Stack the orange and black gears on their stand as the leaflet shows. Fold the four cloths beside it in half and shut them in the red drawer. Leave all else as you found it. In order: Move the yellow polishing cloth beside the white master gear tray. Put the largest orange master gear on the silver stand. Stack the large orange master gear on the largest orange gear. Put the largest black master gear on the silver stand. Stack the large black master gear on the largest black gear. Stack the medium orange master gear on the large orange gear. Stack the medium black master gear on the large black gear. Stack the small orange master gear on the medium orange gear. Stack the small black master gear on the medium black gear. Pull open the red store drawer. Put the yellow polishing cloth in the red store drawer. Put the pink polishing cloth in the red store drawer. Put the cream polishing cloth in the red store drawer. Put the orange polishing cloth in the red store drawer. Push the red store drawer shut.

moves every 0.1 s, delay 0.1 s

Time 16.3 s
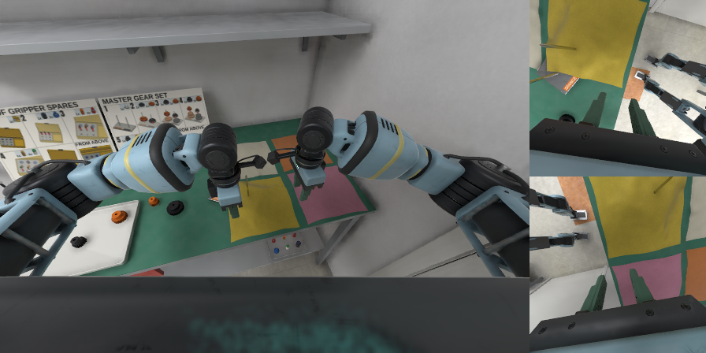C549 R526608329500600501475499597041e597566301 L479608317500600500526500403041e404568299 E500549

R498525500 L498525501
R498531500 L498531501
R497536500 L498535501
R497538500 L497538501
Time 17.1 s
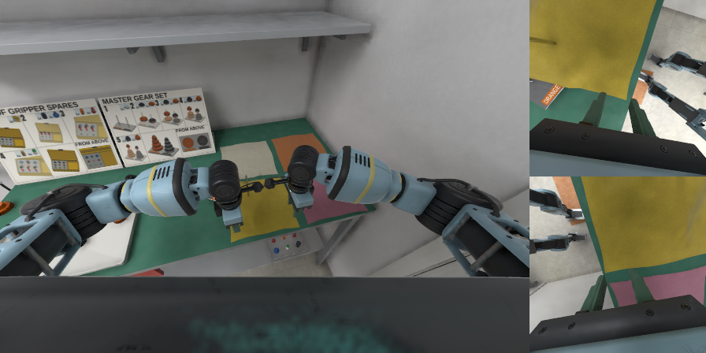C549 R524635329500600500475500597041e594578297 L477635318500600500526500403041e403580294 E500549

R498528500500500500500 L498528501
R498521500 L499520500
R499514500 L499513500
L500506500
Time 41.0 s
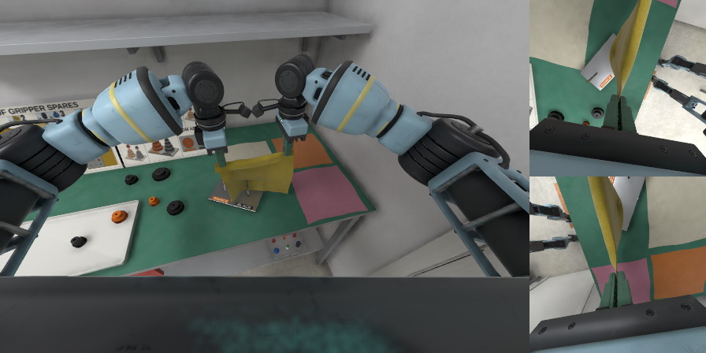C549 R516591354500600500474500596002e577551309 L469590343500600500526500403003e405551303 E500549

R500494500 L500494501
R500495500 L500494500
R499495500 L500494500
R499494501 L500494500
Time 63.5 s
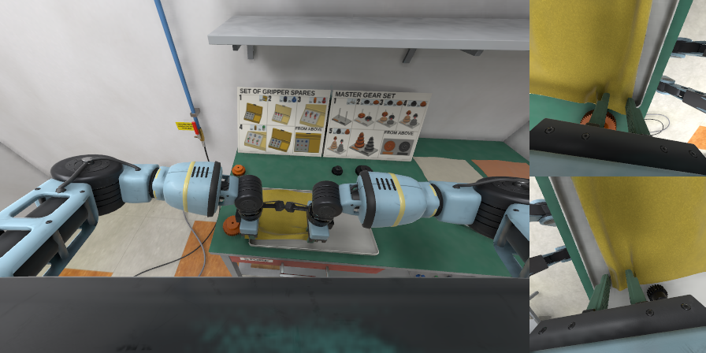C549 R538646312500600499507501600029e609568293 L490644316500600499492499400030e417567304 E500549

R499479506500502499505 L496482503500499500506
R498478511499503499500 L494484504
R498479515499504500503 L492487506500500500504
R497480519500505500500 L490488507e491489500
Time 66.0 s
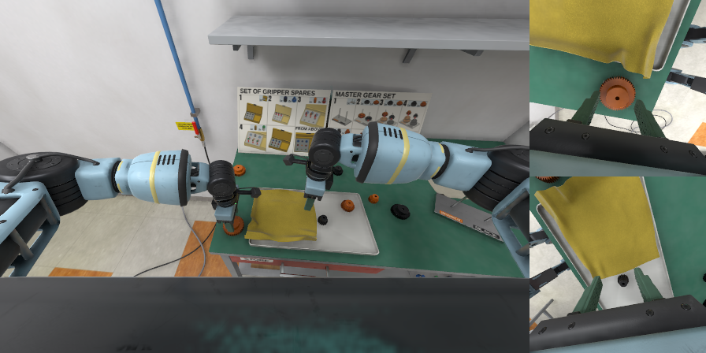C549 R535622331500600500525500597057e604557299 L473639324500600500493500400062e402563300 E500549

L499512500
L500508500
hold
hold
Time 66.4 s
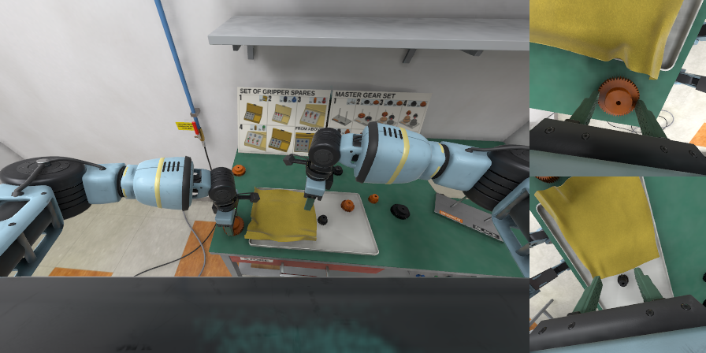C549 R535622332500600500525500597057e604557299 L472645324499600500493500400064e403565299 E500549

hold
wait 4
L500501500500500500460
L500501500500501500460
L500501500500501500460
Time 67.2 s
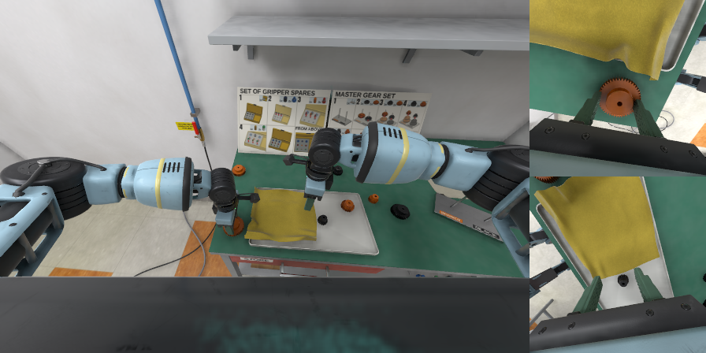C549 R535622332500600500525500597057e604557299 L472645324499600500493500400051e403565299 E500549

L500501500499500500460
L500501500499500500490
L500501500500500500490
L500501500500500500490
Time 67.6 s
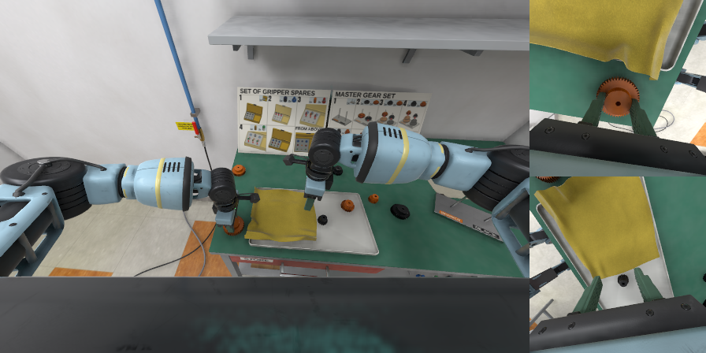C549 R535622332500600500525500597057e604557299 L472645324499600500492500400043e403565299 E500549

hold
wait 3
R500500501500502500500 L500496500
R499500503500504500500 L500490500
R498499506501506500500e496496502 L500480501
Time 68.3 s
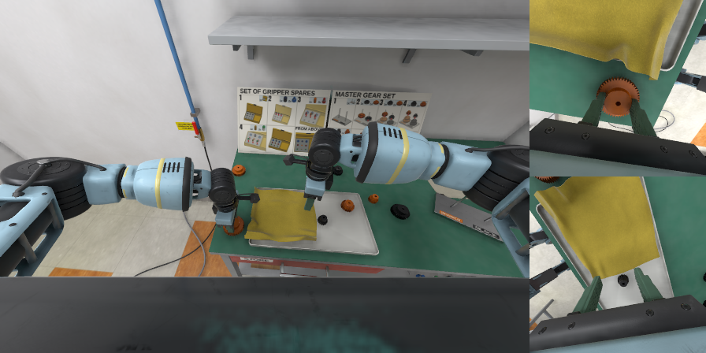C549 R535622332500600500526500597057e604557299 L472645324499600500492500400043e403565299 E500549

R498499508501508500500 L500473501500499499500
R497499510500511500500 L500469501
R497500512500513500500 L500469500499498500500
R497499513500515500500 L500470500500497501500
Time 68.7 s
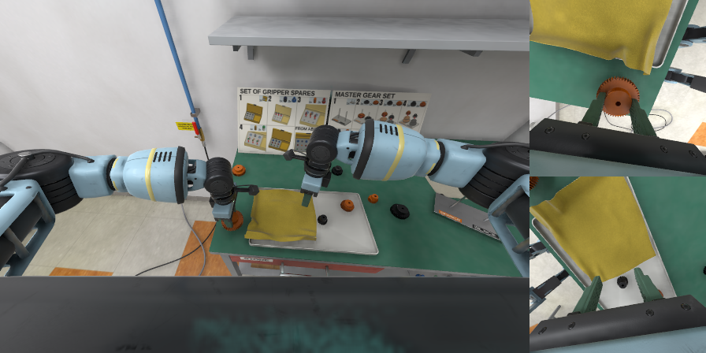C549 R534622335500600500537500593057e602556300 L472635324500600500493500400043e401560300 E500549

R498499512500515500500 L500473500500496500500
R498500511500515500500 L499476499500496500500
R498500511501515500500 L499477500500496500500e497486501
R497500511501515500500 L500478500499496500500e499486501
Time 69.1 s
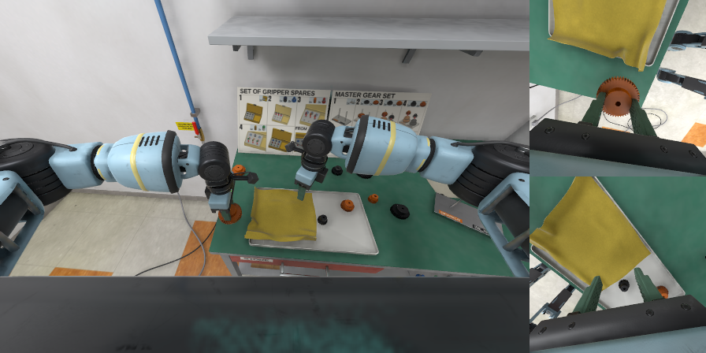C549 R533621340500600500557500582057e599557301 L472623324500600500499500400043e399554300 E500549

R497500511500515500500 L500479500499496500500
R498500511500516500500 L500478500500496500500
R498501510500515500500 L500479499500495500500
R498500510500513500500 L500480500500496500500
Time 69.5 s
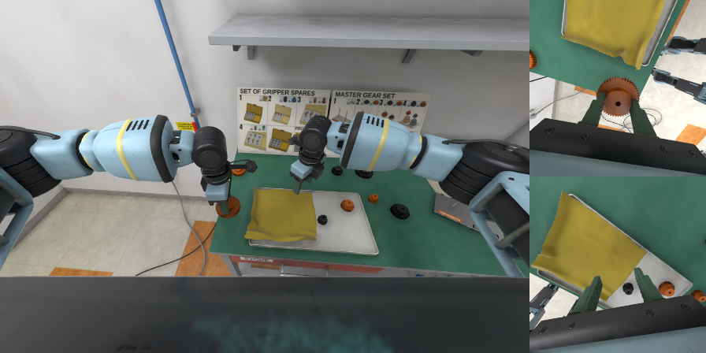C549 R532621345500600500574500567057e596557303 L472613324500600499505499400043e398549300 E500549

R498499509500512500500 L500483500500497500500
R498500506500509500500 L499489500500498501500
R499500504501505500500 L500493500500498500500
L500496500500499500500
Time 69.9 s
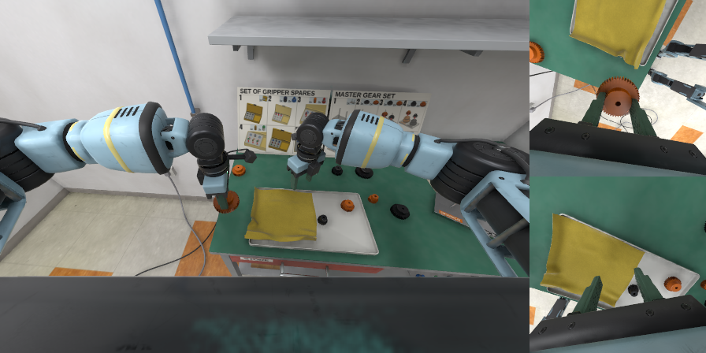C549 R531621349500600500585500553057e593558304 L472606324500600500510500400043e398546300 E500549

hold
R500500500
hold
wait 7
B501501502
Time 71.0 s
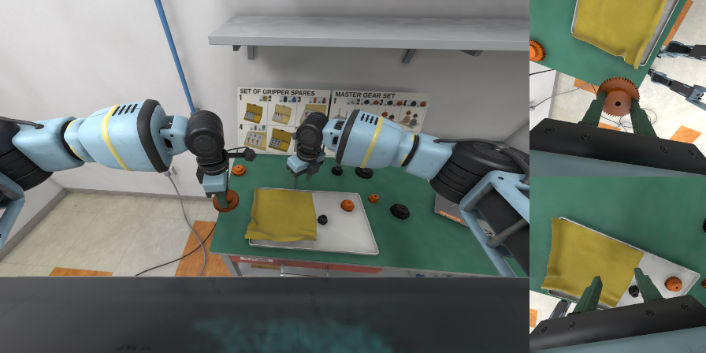C549 R531621349501600501586499552057e593558304 L472605324500600500510500401043e398545299 E500549

B503501504
B504501505
B505502506
B506502508
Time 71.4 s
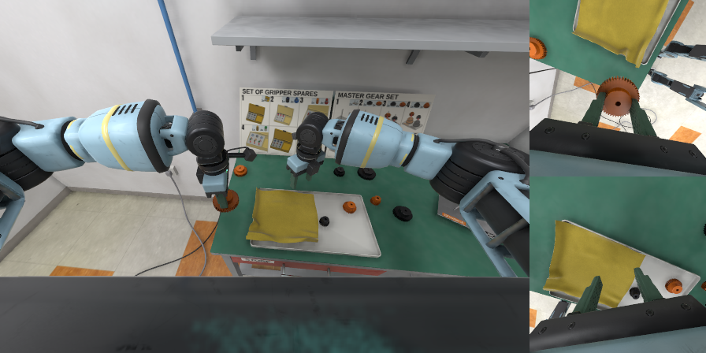C549 R531621349501600501586499552057e593558303 L472605324500600500510500401043e398545299 E500549

B506503509
B507503510
B508503511
B509503512
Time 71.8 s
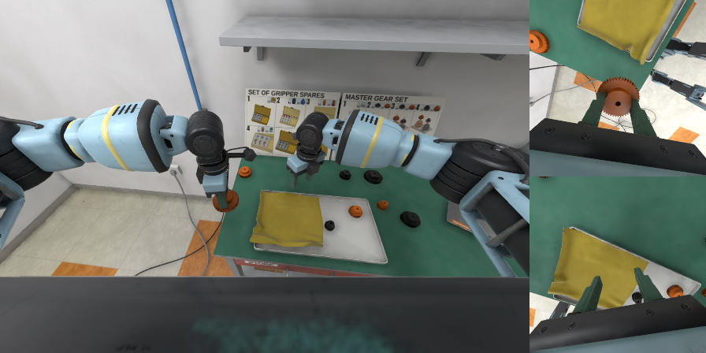C549 R531621349501600501586499552057e594558303 L472605324500600500510500401043e398545300 E500549

B509504513
B509504513
B510504514
B510504514
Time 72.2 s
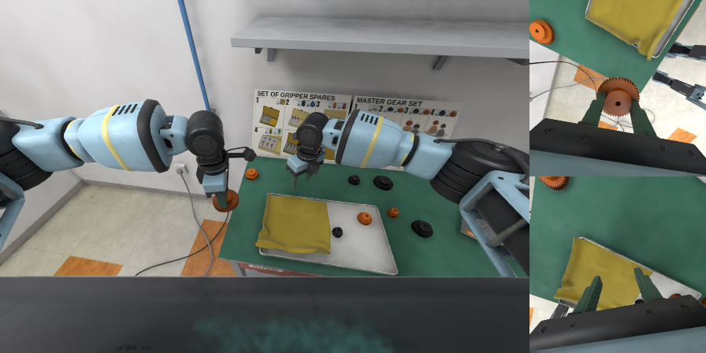C549 R531621349501600501586499552057e594558303 L472605324500600500510500401043e398545299 E500549

B510504514
B510504513
B510504513
B509504513
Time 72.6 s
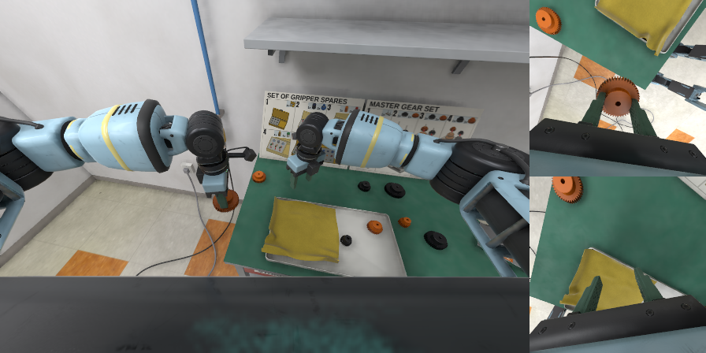C549 R531621349501600501586499552057e594558303 L472605324500600500510500401043e398545299 E500549

B508504513
B508503512
B508503511
B507503509
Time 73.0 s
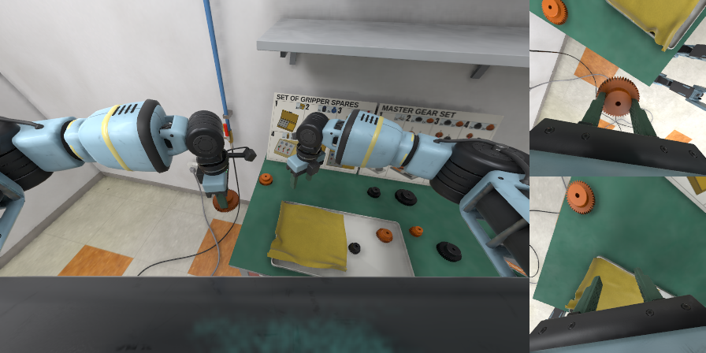C549 R531621349501600501586499552057e594558303 L472605324500600500510500401043e398545300 E500549

B506503508
B505502507
B504501506
B503501504
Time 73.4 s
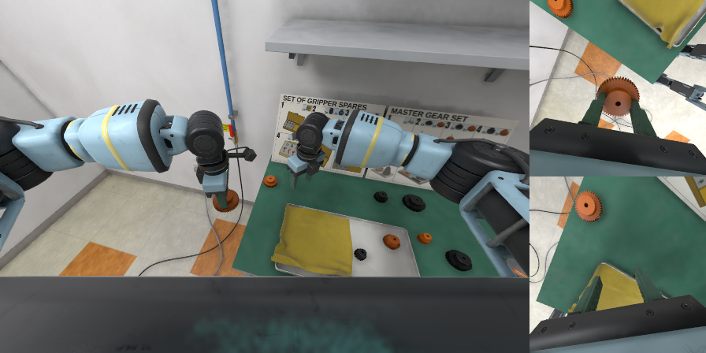C549 R531621349501600501586499552057e594558303 L472605324500600500510500401043e398545299 E500549

B502501503
hold
hold
hold
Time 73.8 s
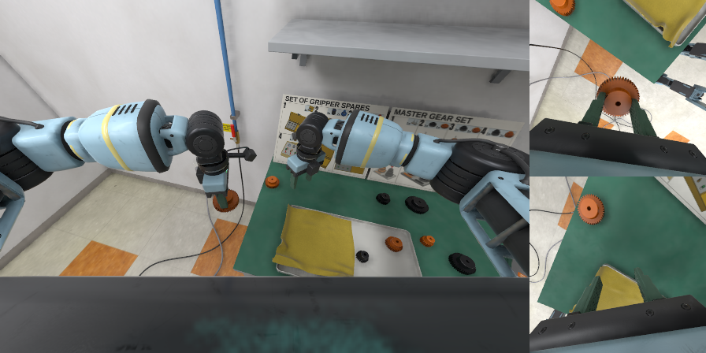C549 R531621349501600501586499552057e593558304 L472605323500600500510500401043e398545299 E500549

hold
hold
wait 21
R500499500 L500499500
R500498500 L500498500
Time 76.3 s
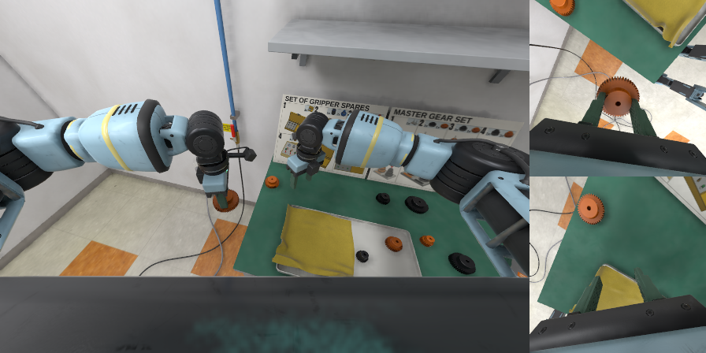C549 R531621349501600501586499552057e593558304 L472605324500600500510500401043e398545299 E500549

Re504504504 Le498504504
R500499500e506508507 L500498500e497508507
Re507513508 Le497513509
Re507510508 L500495501501500500500e497510508
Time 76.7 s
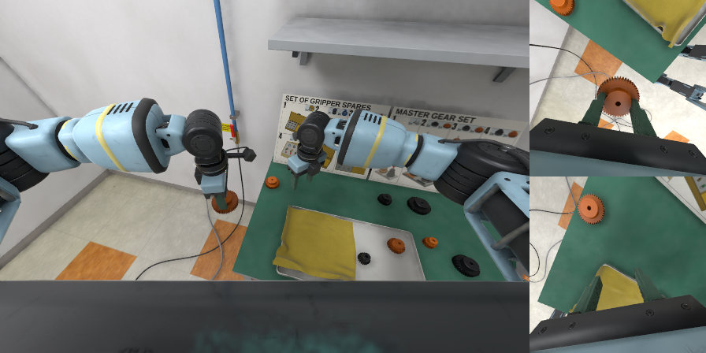C549 R531619346501600500586500552057e594557302 L471603320500600499510499401043e397545298 E500549

Re506513508 L500498500e498513509
Re506515508 Le498515509
Re505515508 Le499514508
R500499500e504515508 L500499501e499515508
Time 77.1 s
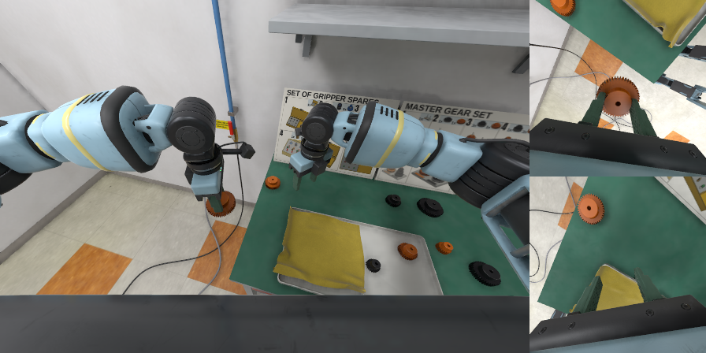C549 R531609339500600501586499552057e597554298 L472593313500600500510500401043e396541294 E500549

Re503514507 L500500501e500514507
R501500500e502513505 L500500500e500513506
Re501511504 Le501510504
R500502500e501509504 L500501500e501508503
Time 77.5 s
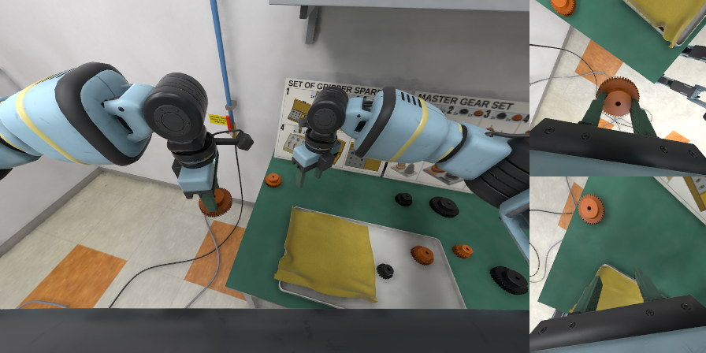C549 R531599333500600501586499552057e599550295 L472583307500600500510500401043e396537291 E500549

Re500507503 Le501506503
L500501500
hold
hold
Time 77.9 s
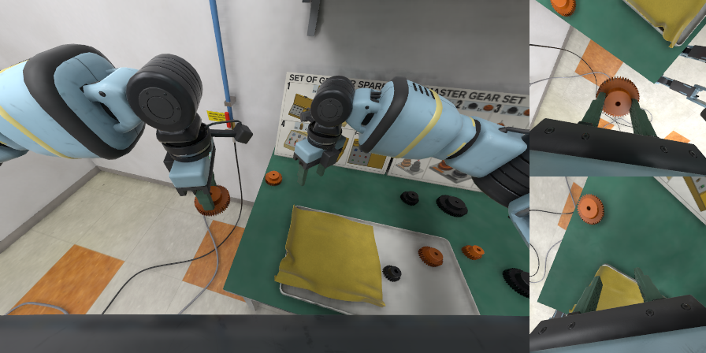C549 R531594331500600501586499552057e599547294 L472578305500600500510500401043e396535290 E500549

hold
hold
hold
R497502503
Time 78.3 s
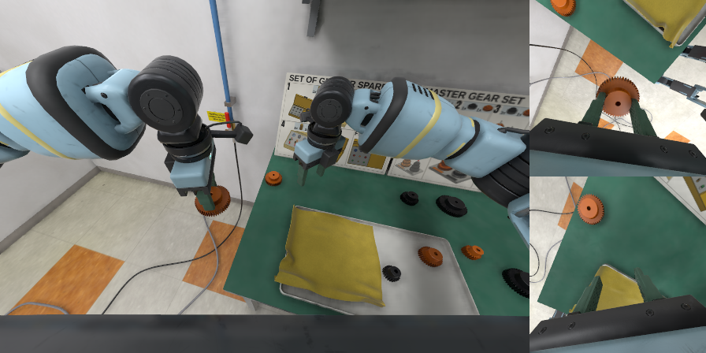C549 R531594331500600501586499552057e599548294 L472578305500600500510500401043e396535290 E500549

R493504507
R487507513
R482510518
R476512523500501500500
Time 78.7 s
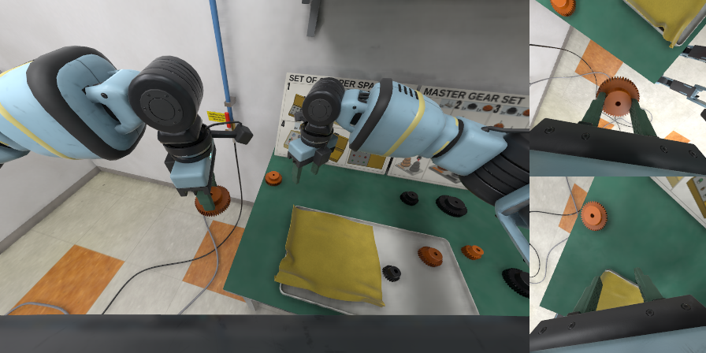C549 R527596335500600500586500552057e595548296 L472578305500600500510500401042e396535290 E500549

R473514527
R472514528
R473514528
R475512525500501500500
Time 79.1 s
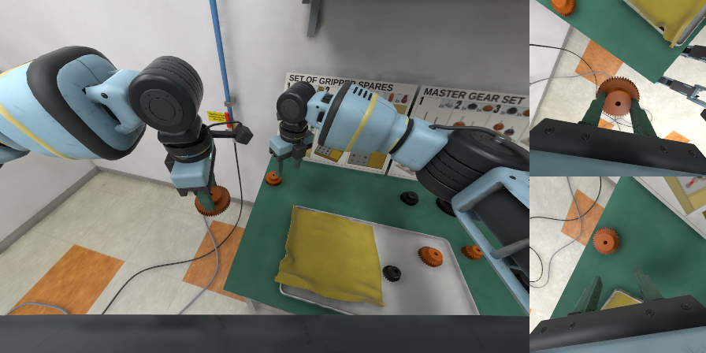C549 R516602346501600500586500551057e580550300 L472578305500600500510500401042e396535290 E500549

R478511522
R485508516
R491505510
R496502505
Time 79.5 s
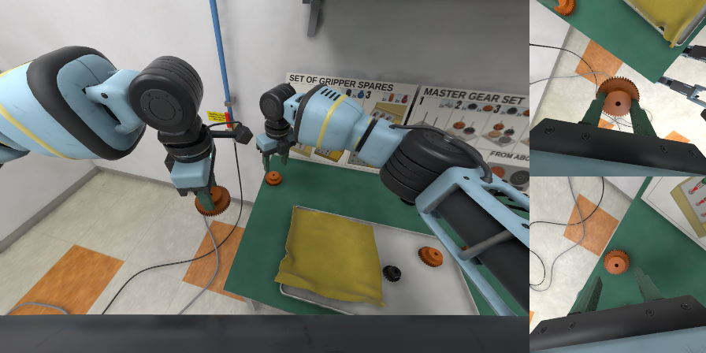C549 R508606354501600499587500550057e565552302 L472578305500600500510500401042e396535290 E500549

hold
hold
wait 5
R500503500500500501500
R500506500
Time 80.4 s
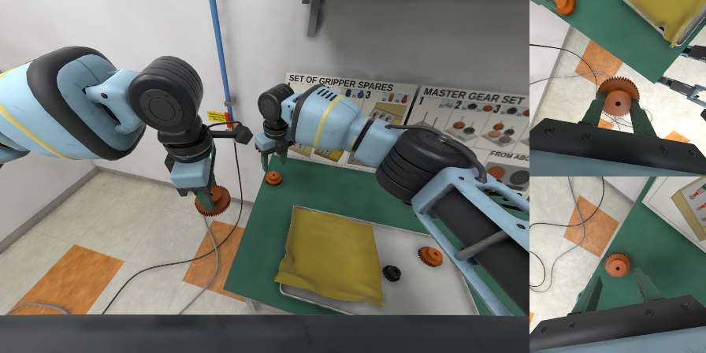C549 R507606355501600500587500550057e563552302 L472578305500600500510500401042e396535290 E500549

R500510500
R500512500
R500516499
R500519499
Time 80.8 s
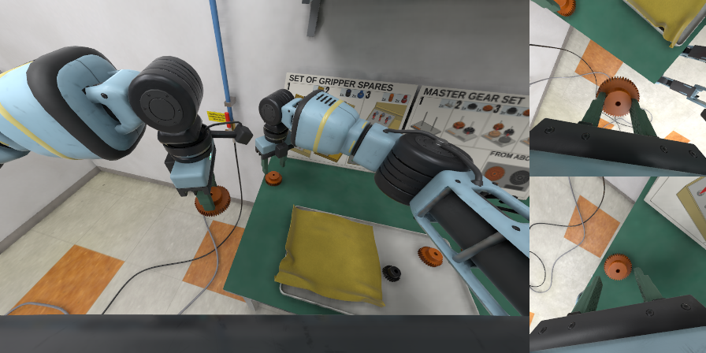C549 R507610355500600500587500550057e563554302 L472578305500600500510500401042e396535290 E500549

R500518500
R500514500
R500511500e501502499
R500507500
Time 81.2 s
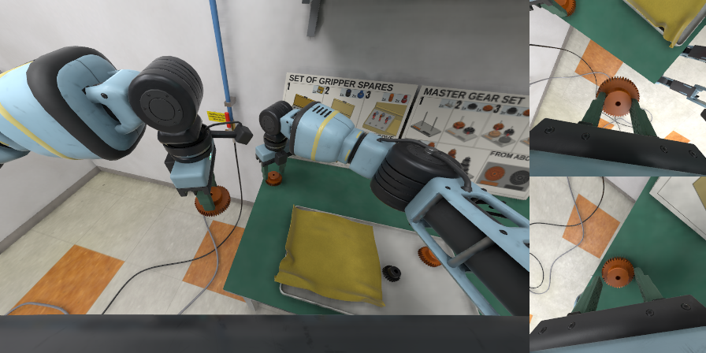C549 R507617355500600500587500550057e563558301 L472578305500600500510500401042e396535290 E500549

R500503500
hold
hold
hold
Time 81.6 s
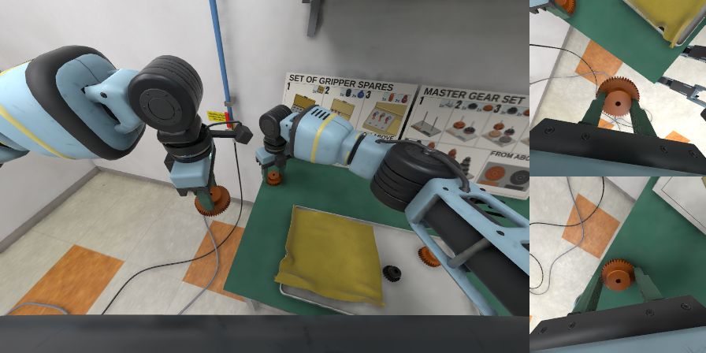C549 R507619355500600500587500550057e563558301 L472578305500600500510500401042e396535290 E500549

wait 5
R500500500500500500460
R500500500500500500460
R500500500500500500460
R500500500500500500463
hold
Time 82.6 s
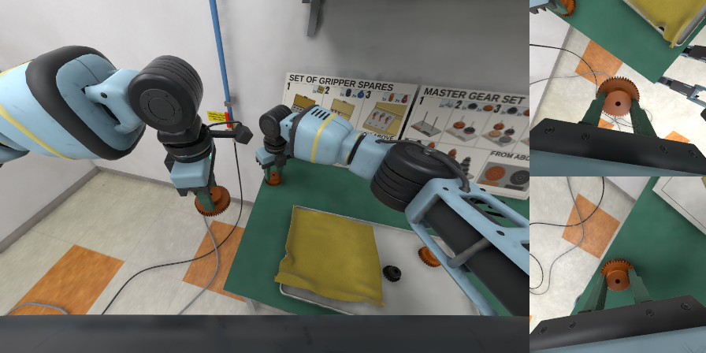C549 R507619355500600500587500550037e563558301 L472578305500600500510500401042e396535290 E500549

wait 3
R500494500
R500488500
R501478500
R502471498 L500499500500499500500
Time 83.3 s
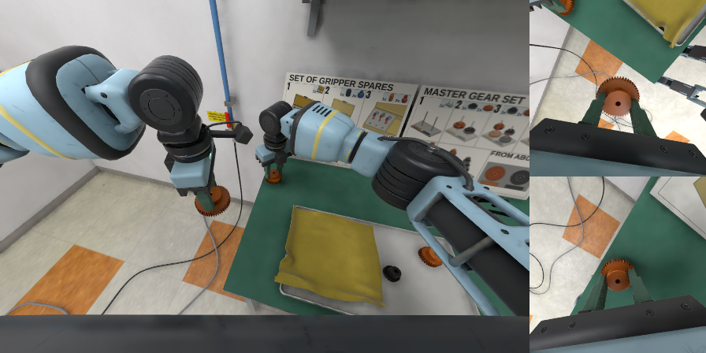C549 R507616355500600500587500550037e563557301 L472578305500600500510500401042e396535290 E500549

R506467496500501500500 L500499500500497500500
R511468492 L501500501500495500500
R518473487500501500500 L501500502500491500500
R524480483500502500500e535490497 L501500502500488500500
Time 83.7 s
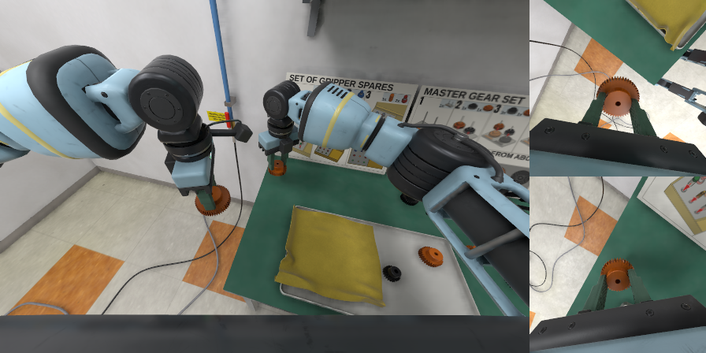C549 R511602352500600500587500549037e568551302 L472578306500600500516500401042e396535290 E500549

R529484480 L501500502500485500500
R532486477499502500500 L501499503500484501500
R533488477499503500500 L501499503500484501500
R532489477499503500500 L502500503500484500500
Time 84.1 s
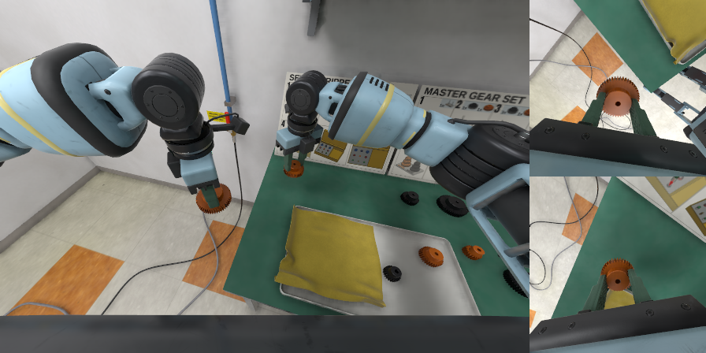C549 R523595343500600501588500547037e584548300 L472578307500600500538500407042e397534291 E500549

R532489477499503500500 L502500503500484500500
R532488477 L501499503500484500500
R533488476499502500500e534493483 L501499503500484500500
R533489476500503500500 L501500503500484500500
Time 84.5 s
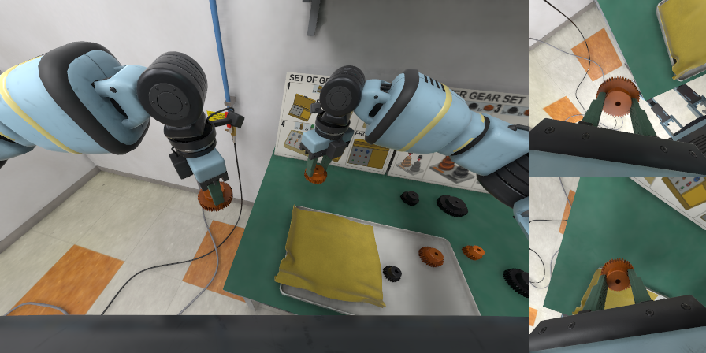C549 R537590334499600500590501543036e600547294 L473578308500600500559500419042e398534291 E500549

R532488477500503500500 L501500503500484500500e501496500
R532489477 L501500503500484500500
R532488477499502499500 L501499503500484500500
R533488477499503499500 L502499503500484500500
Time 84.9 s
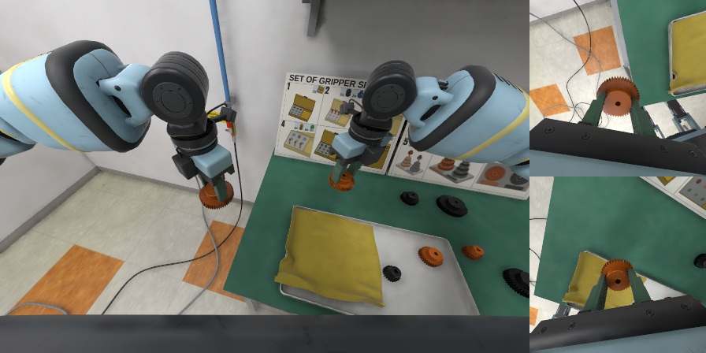C549 R551586324499600500592500540036e615545285 L473578309500600500576500435042e398533291 E500549

R532488477500503500500 L502499503500483500500
R532489478500502500500 L501500502500484500500
R529490480499502500500 L501500502500486500500
R524491483499502500500 L501499502500488500500
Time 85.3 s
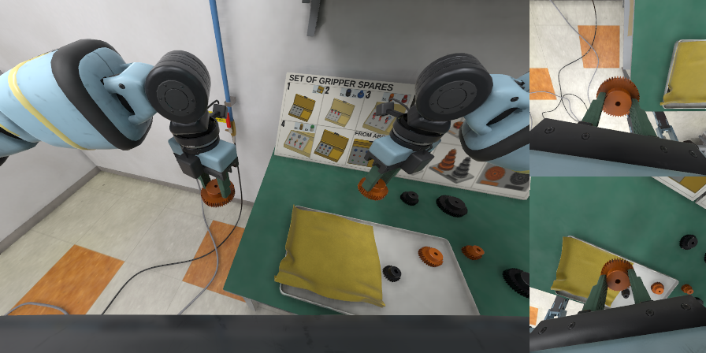C549 R565581314500600501593500537036e626543274 L474578311500600500590500456042e399533291 E500549

R517493487 L501499502500491500500
R511495492 L500500501500495500500
L500500501500497500500
R501499499
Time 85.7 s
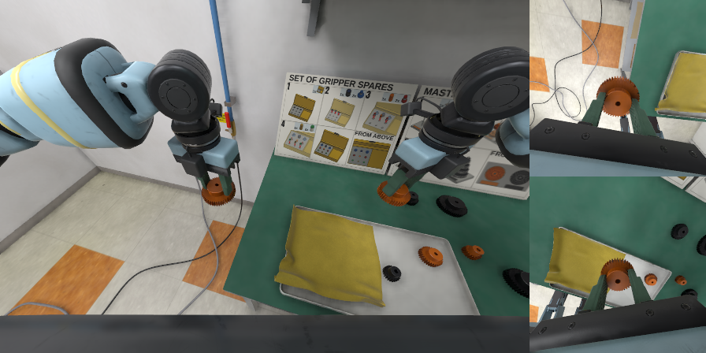C549 R572578310500600500594500535036e632543266 L474578311500600500594500466042e399532292 E500549

R500500500
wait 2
B500499500
B499497499
B499495499
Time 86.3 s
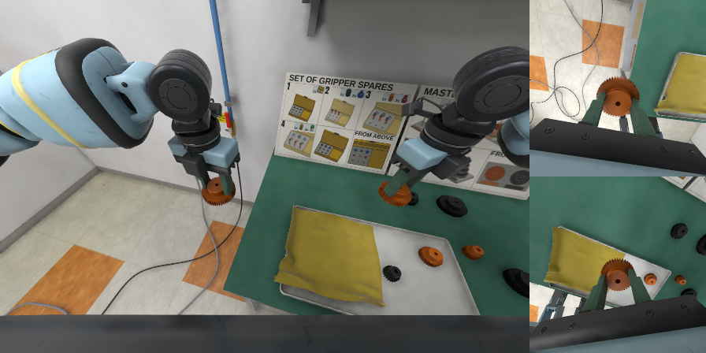C549 R572578310500600500594500535036e633542266 L474578311500600500594499467042e399532292 E500549

B499492498
B499490498
B498488497
B497486497
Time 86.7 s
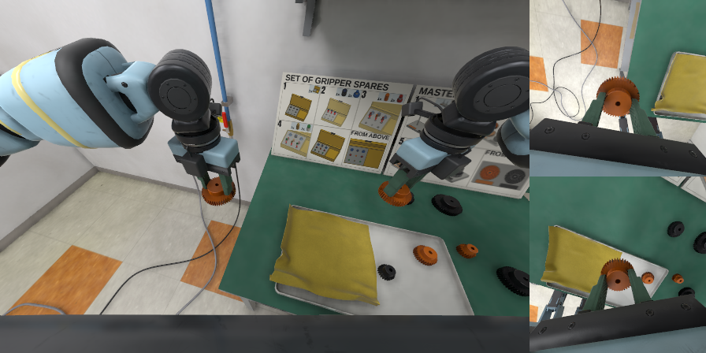C549 R572578310500600500594500535036e633542266 L474578311501600500594499467042e399532292 E500549

B497484496
B497482496
B496480495
B496478495
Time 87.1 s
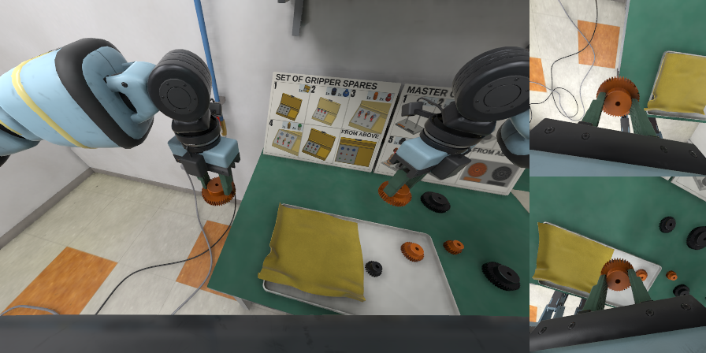C549 R572578310500600500594500535036e633543266 L474578311500600500594499467042e399532292 E500549

B496476494
B496475494
B495473493
B495471493
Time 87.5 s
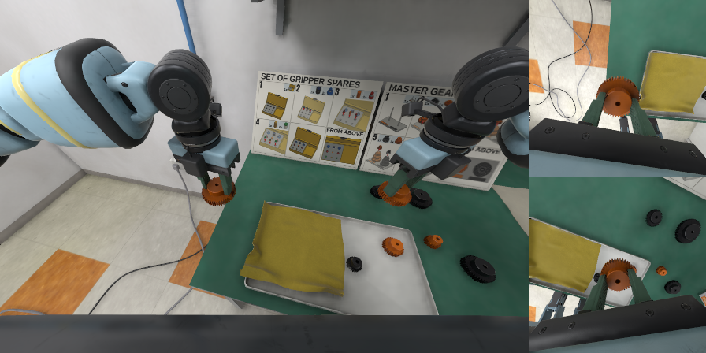C549 R572578310500600500594500535036e633542266 L474578311500600500594500467042e399532292 E500549

B494469493
B494468493
B494467492
B494466492
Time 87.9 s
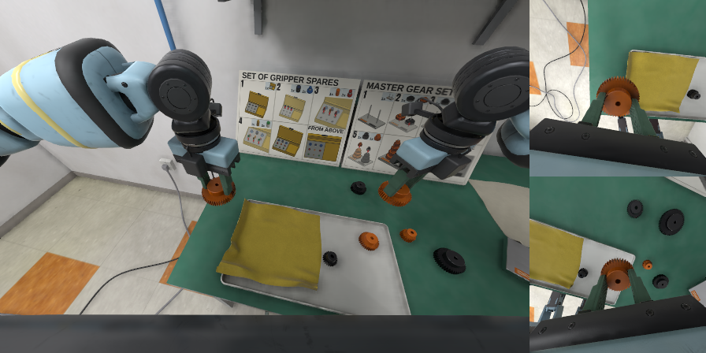C549 R572578310500600500594500535036e632542266 L474578311500600500594500467042e399532292 E500549

B494464491
B493463491
B493463491
B493462491
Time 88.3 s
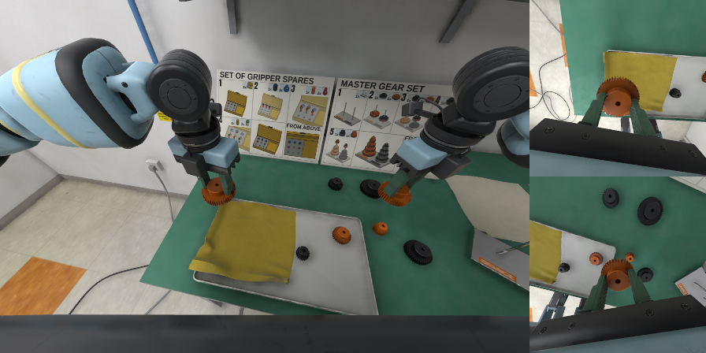C549 R572578309500600500594500535036e633542266 L474578311500600500594499467042e399532292 E500549

B493461491
B493460491
B493459490
B492459490
